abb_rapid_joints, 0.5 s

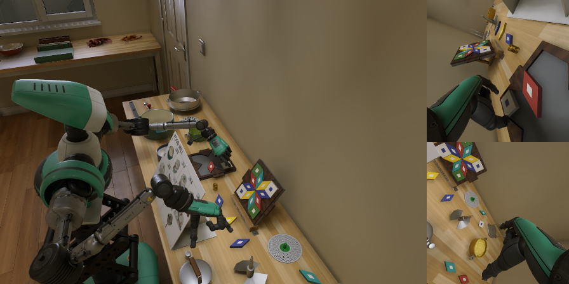R joints 52 92 -16 112 76 -79 -4, 470 -468 320, 13 -44 -89, 96 26 1, 72, tips 15 -12 123, 15 106 124, 6 43 74, -10 40 66, -21 39 60. L joints 54 37 -39 78 77 -55 -72, 653 175 49, 49 1 -87, -18 98 -10, 37, tips 15 -10 124, 15 -81 126, 6 -43 66, -10 -42 59, -22 -40 53. Torso joints 235. Base. Camera 382 -1036 1073, 14 80 -59, 98 -18 -2
T_ROB_R: MoveAbsJ [51.7,92.5,-16.1,111.8,75.9,-78.5,-4.4], vmax, fine, tool0;
T_ROB_R: g_MoveTo 71.8;
T_ROB_R: Set_thumb [15.1,-12.3,123.0];
T_ROB_R: Set_index [15.4,105.5,123.8];
T_ROB_R: Set_middle [6.0,43.5,74.3];
T_ROB_R: Set_ring [-9.8,40.2,66.1];
T_ROB_R: Set_little [-21.4,39.0,59.9];
T_ROB_L: MoveAbsJ [53.5,36.8,-39.3,78.2,77.2,-55.4,-71.7], vmax, fine, tool0;
T_ROB_L: g_MoveTo 37.0;
T_ROB_L: Set_thumb [15.5,-10.1,124.5];
T_ROB_L: Set_index [15.5,-80.9,125.6];
T_ROB_L: Set_middle [6.4,-43.4,66.3];
T_ROB_L: Set_ring [-9.9,-41.6,59.5];
T_ROB_L: Set_little [-21.7,-39.8,53.3];
Set_torso [235.2];
Set_base [0.0,0.0,0.0];

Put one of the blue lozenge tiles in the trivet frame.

T_ROB_R: g_MoveTo 71.5;
T_ROB_R: Set_thumb [14.9,-12.0,123.1];
T_ROB_R: Set_index [15.6,105.6,124.2];
T_ROB_R: Set_middle [6.0,43.5,74.2];
T_ROB_R: Set_ring [-9.8,40.4,66.2];
T_ROB_R: Set_little [-20.6,38.9,59.8];
T_ROB_L: MoveAbsJ [55.1,41.7,-36.6,76.8,80.7,-61.1,-75.3], vmax, fine, tool0;
T_ROB_L: g_MoveTo 8.9;
T_ROB_L: Set_thumb [15.5,-30.6,124.6];
T_ROB_L: Set_index [15.5,-64.0,125.7];
T_ROB_L: Set_middle [6.4,-43.1,74.4];
T_ROB_L: Set_ring [-10.0,-40.4,66.2];
T_ROB_L: Set_little [-20.9,-38.6,59.7];
Set_base [0.1,-0.1,0.0];
